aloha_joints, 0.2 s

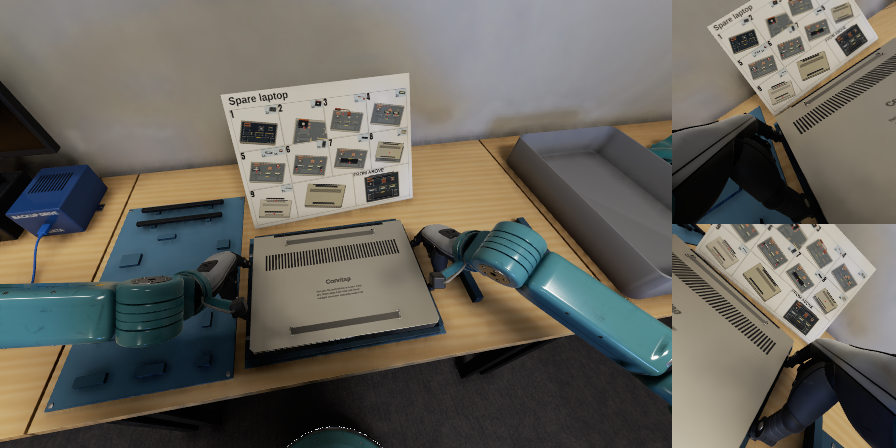R joints 38 43 -46 120 26 -73 45, 492 -170 27, 1 5 -100, 98 21 2, 62, tips 20 -4 123, 19 101 126, 6 43 75. L joints 67 61 -94 138 13 -75 105, 415 195 30, 6 -20 -98, -98 -20 -2, 63, tips 19 5 123, 21 -103 125, 6 -43 74. Torso joints 224. Base. Camera 180 3 528, 63 3 -77, 4 -100 0
[1.173, 1.066, -1.643, 2.408, 0.221, -1.303, 1.841, 0.66, 0.019, 0.005, 0.123, 0.021, -0.103, 0.125, 0.006, -0.043, 0.074, 0.666, 0.748, -0.803, 2.097, 0.449, -1.268, 0.777, 0.64, 0.020, -0.004, 0.123, 0.019, 0.101, 0.126, 0.006, 0.043, 0.075, 0.224, 0.000, 0.000, 0.000]

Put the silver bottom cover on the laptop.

[1.170, 1.092, -1.643, 2.417, 0.220, -1.287, 1.834, 0.67, 0.016, 0.007, 0.124, 0.018, -0.105, 0.124, 0.006, -0.043, 0.073, 0.664, 0.763, -0.794, 2.095, 0.461, -1.256, 0.770, 0.66, 0.016, -0.007, 0.124, 0.016, 0.103, 0.125, 0.006, 0.043, 0.075, 0.224, 0.000, 0.000, 0.000]
